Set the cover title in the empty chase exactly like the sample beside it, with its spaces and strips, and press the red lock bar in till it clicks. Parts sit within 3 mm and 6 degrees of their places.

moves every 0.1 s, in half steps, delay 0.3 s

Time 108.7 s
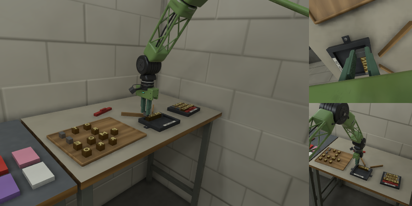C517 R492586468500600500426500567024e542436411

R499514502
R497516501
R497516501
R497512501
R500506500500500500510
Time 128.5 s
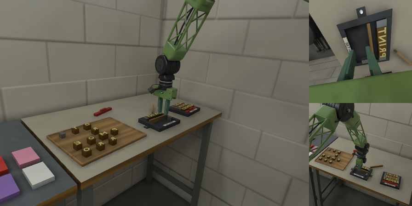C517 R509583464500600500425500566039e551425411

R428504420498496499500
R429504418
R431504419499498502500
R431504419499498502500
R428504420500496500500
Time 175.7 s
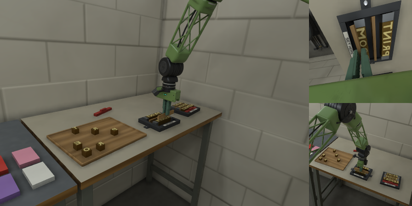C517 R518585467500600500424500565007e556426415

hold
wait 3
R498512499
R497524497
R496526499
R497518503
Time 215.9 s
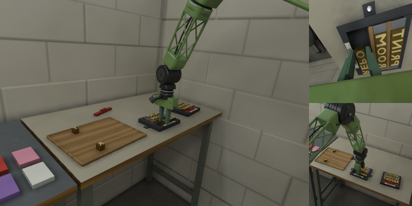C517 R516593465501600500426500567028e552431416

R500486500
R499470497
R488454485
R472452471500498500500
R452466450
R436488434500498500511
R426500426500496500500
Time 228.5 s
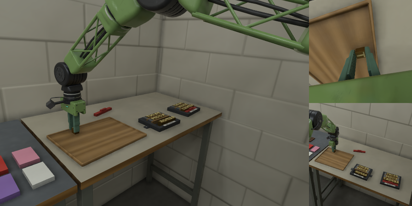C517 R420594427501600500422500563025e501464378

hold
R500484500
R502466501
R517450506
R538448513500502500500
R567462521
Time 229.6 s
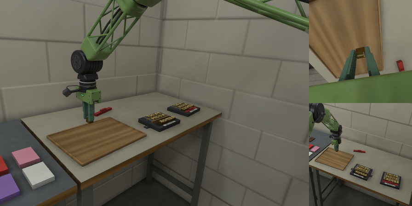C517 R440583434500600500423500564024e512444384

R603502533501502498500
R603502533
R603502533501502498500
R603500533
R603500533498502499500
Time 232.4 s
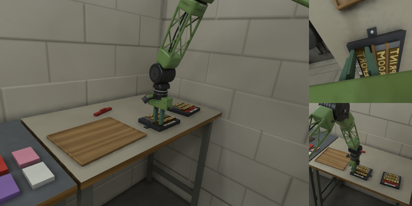C517 R508592456500600500426500567024e546430410

hold
hold
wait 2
R500490500
R500476500500502500500
R492460504498508499500
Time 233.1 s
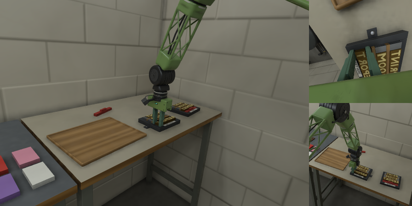C517 R508593456500600500426500567028e545430410

R480452510497516501500
R457464521499526502500
R436482531499532504525
R422498536497534503500
R419502540497536503500
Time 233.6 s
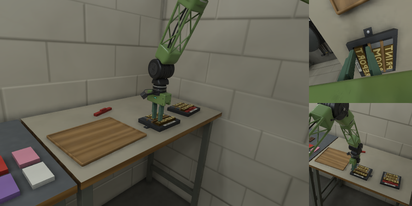C517 R505584458500600499433500574028e546426408

R417504539499536504500
R418506542501536504500
R418506541501536504500
R417504539499536504500
R417506539500536506500
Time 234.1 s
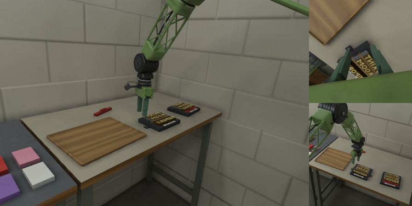C517 R483584468497600498461501592053e538439410

R418506542500536506500
R420504542501536504500
R417506543501536504500
R418506542502536505500
R420506542502536505500
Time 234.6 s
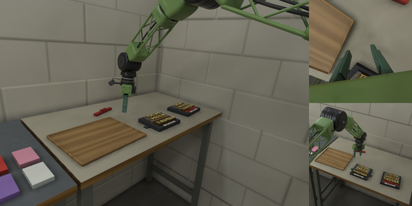C517 R460585479493600499495501600053e529458412

R423506539502536505500
R433506536502534505500
R451504525503528503500
R471502517501520503500
R487500508501510503500
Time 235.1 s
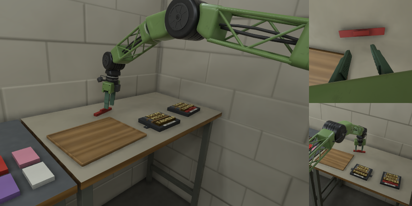C517 R438586490490599503530500595053e521486413

R497502503
hold
hold
hold
hold
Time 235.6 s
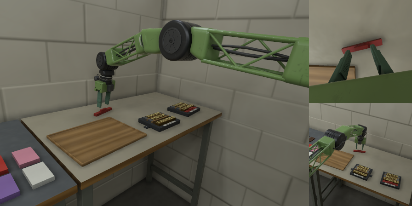C517 R432586494489599505542500591053e520494413

hold
R502512501
R501524503
R501530503500498500500
R502526501
R503518499
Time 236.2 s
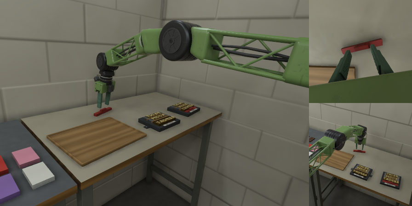C517 R433589494488599505541500591053e520496413

R500510500
hold
R500500500
R500502500500500500479
hold
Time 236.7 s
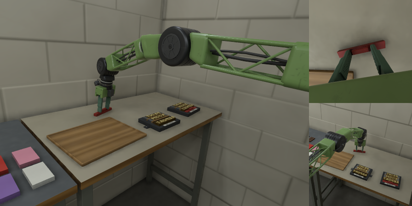C517 R433593494488599505541500591053e520498413

hold
hold
hold
hold
hold
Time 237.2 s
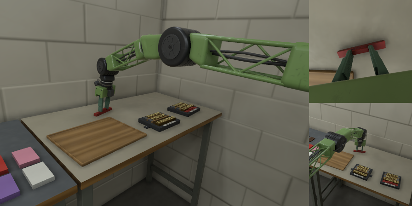C517 R433593494488599505541500591043e520499413

hold
R500484500
R500468500
R505448498
R514440496
R534452488500502500500
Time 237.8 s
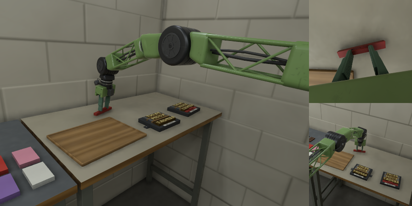C517 R433590494488599505541500591043e520496413

R553478480500504500500
R567492477498504499500
R581496473498506499500
R591498468500510500500
R597498466500510500500
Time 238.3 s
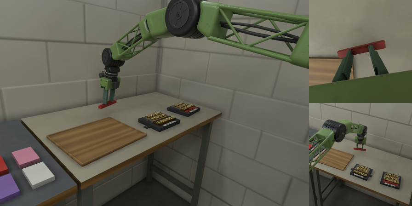C517 R444581490488599506543500591043e525470412

R596500466499510497500
R598504466499510497500
R599502464498510499500
R599500464498510499500
R598500466499512497500
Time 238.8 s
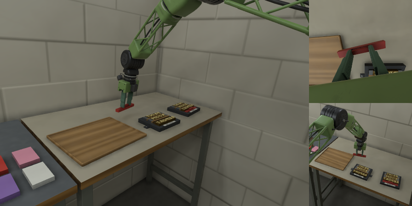C517 R470581481489599507551500586043e537444411

R597502466499510497500
R597502466500510500500
R598502468500510500500
R598500466498510499500
R594502467498510499500
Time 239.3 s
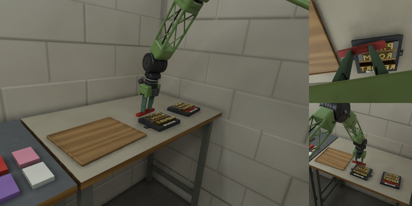C517 R497582471489599508559500580043e549428411

R582502471498510499500
R558502480499508497500
R536500489501506498500
R515498494
hold
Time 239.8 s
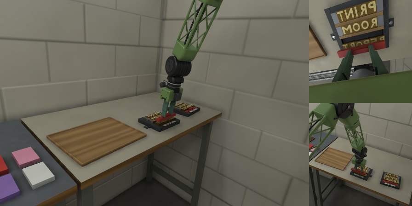C517 R521582463490599508567500575043e559418412

hold
hold
R500500500
hold
hold
hold
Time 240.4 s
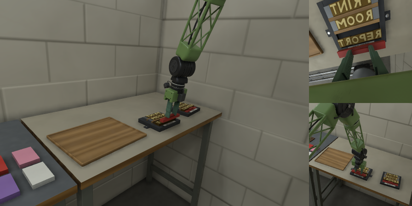C517 R523582462491599509567500574043e560418412

R500512500
R499524502
R499526504
R497518503
R494510506
R488506511
R487500513
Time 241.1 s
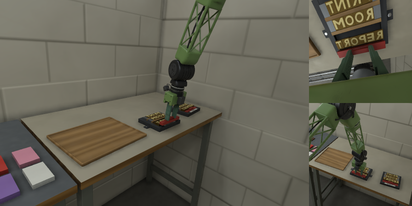C517 R522587463491599509567500574043e559422414

R487500513
R489498509
R494500506
R497500503
hold
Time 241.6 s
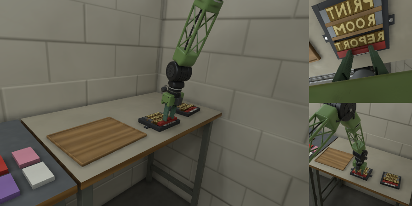C517 R520588466491599508567500574043e557424415

R498498499499500502500
hold
R501496498496500505500
R499498497494500506500
R500502500494500504500
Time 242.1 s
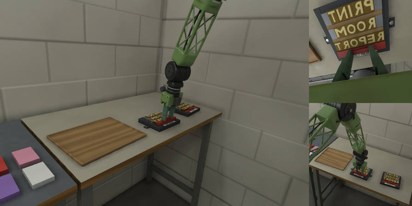C517 R519588466490599508567501574043e557424415

R499506502497500503500
R503504503
R505504504
R504506501503500497500
R500508500506500494500
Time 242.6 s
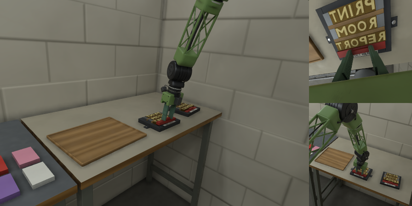C517 R519588466487599504567506574043e559425417

R498510499506500494500
R498508499
R498504499503500499500
hold
hold
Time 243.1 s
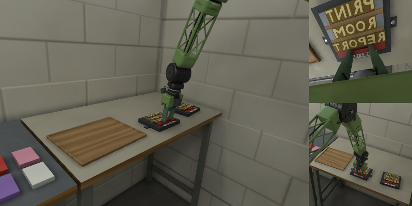C517 R519591466490599508567501574043e557426416

R500500500
R500502500
R500504500
R500508500
R500510500
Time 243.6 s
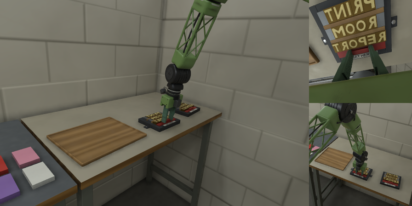C517 R519591466490599509567500574043e557426416

R500514500
R500516500
R500520500
R500522500
R500524500
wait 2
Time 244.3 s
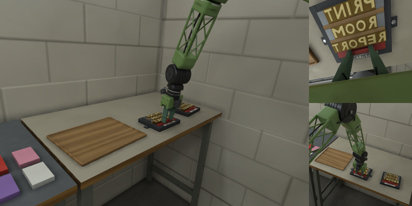C517 R519591466490599509567500574043e557426416

R500510500
R501498498498500499510
R501496498498500499507
hold
hold
R500496500
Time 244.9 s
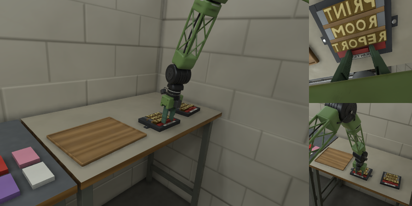C517 R519591466490599508567500574051e557426416

R500482500
R501464498
R506436496
R510410491500500500540
R519402483500500500540
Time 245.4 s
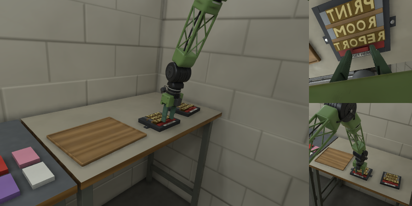C517 R519587466490599508567500574050e558423415

R524408479501500498540
R521432482500500500540
R513456487498500499528
R506482496
hold
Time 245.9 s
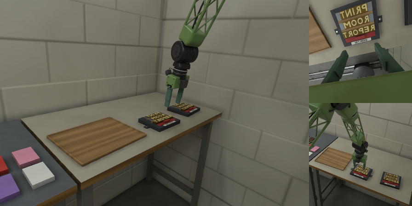C517 R524563461490599509567500574090e566403404

R500500500
hold
hold
hold
hold
